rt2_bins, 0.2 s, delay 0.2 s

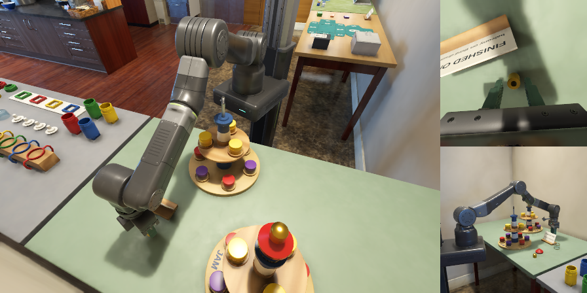R 761 164 37, 0 0 -100, -1 100 0, 38. Base. Camera 799 498 626, -51 -48 -72, -66 75 -3

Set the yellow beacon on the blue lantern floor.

0 128 128 126 128 128 128 230 128 128 128
